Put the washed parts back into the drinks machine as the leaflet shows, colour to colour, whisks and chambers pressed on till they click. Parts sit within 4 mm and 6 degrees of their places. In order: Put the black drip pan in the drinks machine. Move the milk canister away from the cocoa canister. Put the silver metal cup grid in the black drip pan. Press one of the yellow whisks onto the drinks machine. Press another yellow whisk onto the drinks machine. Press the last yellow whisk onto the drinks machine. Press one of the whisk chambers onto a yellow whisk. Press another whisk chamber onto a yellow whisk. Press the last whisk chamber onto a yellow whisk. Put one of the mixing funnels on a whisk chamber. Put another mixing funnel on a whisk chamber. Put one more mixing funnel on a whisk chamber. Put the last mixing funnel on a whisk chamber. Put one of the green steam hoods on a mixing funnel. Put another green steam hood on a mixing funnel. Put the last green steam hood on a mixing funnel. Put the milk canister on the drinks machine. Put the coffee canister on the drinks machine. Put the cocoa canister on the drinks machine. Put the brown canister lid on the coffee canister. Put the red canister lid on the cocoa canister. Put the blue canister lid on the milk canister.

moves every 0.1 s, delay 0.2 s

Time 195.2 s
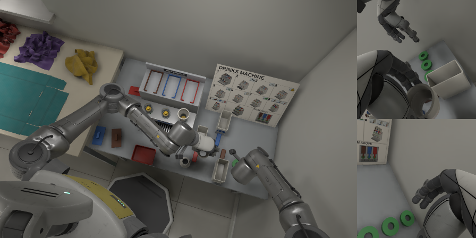C571 R584763284500600500593500536066t512510634i526592636m507592636r489544571e574649216 L526756300501600500402501520051t513484634i526417635m507416635r489453560e424719353

L454489530499515501500t501485498
L456494534499515501500t501485498
L458496537499515501500t501485498
L462498541499515501500
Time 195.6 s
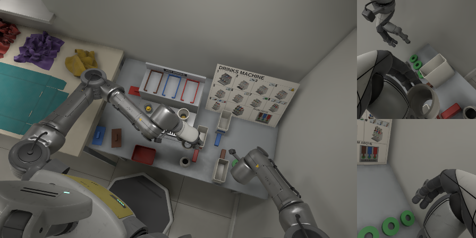C571 R584763284500600500593500536066t512510634i526592636m507592636r489544571e574649216 L507751310501600500408501540051t513484634i526417635m507416635r489453560e405710364

L466498544500514501500
L470498548500513501500
L474498549500512501500
L480499549499511501500
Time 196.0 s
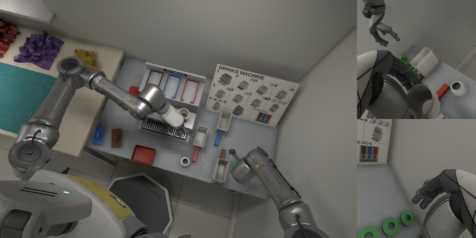C571 R584763284500600500593500536066t512510634i526592636m507592636r489544571e574650216 L493750327501600500419500558051t513484634i526417635m507416635r489453560e388700369

L484501545500509501500
L489505537500507500500
L492510526500505500500
L496513515
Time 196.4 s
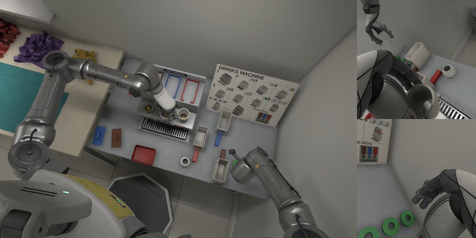C571 R584763284500600500593500536066t512510634i526592636m507592636r489544571e574650216 L485750347500600500428500569051t513484634i526417635m507416635r489453560e382696370

L498513506
L498509501
L499503499501501500500
L499499499
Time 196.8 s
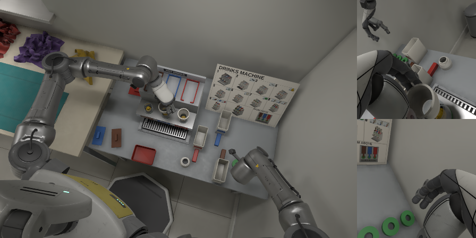C571 R584763284500600500593500536066t512510634i526592636m507592636r489544571e574649216 L484756352500600499430500572051t513484634i526417635m507416635r489453560e382699369

hold
hold
L500503499499499501500
L501507499498499503500
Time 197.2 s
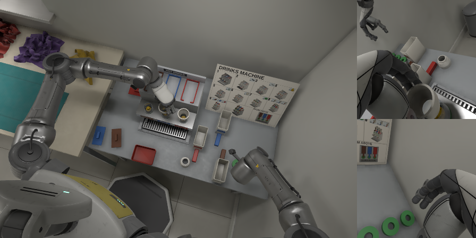C571 R584763284500600500593500536066t512510634i526592636m507592636r489544571e574649216 L484756352500600500431500572051t513484634i526417635m507416635r489453560e382699369

L501508499
L500506499
L499506499
L498505499
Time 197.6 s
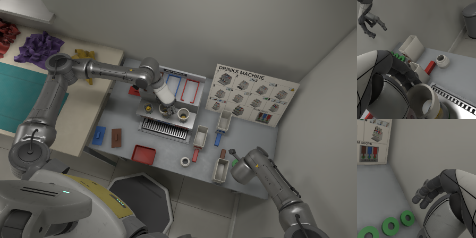C571 R584763284500600500593500536066t512510634i526592636m507592636r489544571e574649216 L485759352497600498430499572051t513484634i526417635m507416635r489453560e384700369

L498505499
L499504500
L499503500
hold
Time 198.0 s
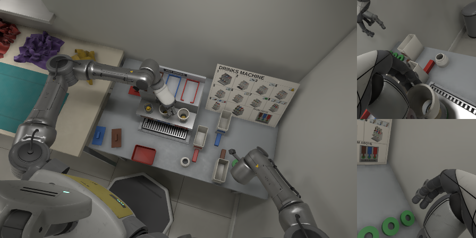C571 R584763284500600500593500536066t512510634i526592636m507592636r489544571e574649216 L485761352497600498430499572051t513484634i526417636m507416635r489453560e384701369

hold
Lt501489499i499507499m500505499
Lt500496500i500502500m500502500
Lt500501500i500499500m500499500
hold
Li500499500m500499500
Lt500501500i500499500m500499500
Lt500503500i500497500m500497500
Lt499506500i500493500m500493500r500501503
